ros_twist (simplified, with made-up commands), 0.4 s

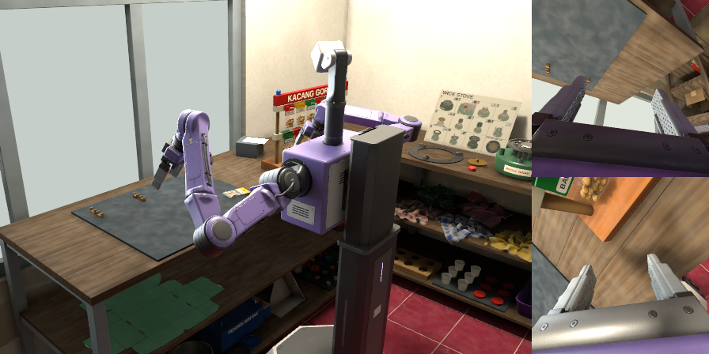R 431 -373 903, 43 10 -90, -61 -70 -37, 74. L 355 445 1031, 47 17 -87, -34 94 0, 94. Base. Camera -815 1353 1621, 60 -71 -37, -76 -65 1

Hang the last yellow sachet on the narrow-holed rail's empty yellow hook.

right_twist: {linear: {x: 0.038, y: 0.213, z: -0.023}, angular: {x: 0.29, y: 0.40, z: -0.51}}
right_gripper: {position: 0.074}
left_twist: {linear: {x: 0.000, y: 0.000, z: 0.000}, angular: {x: 0.00, y: 0.00, z: 0.00}}
left_gripper: {position: 0.094}
cmd_vel: {linear: {x: 0.000, y: 0.000}, angular: {z: 0.000}}
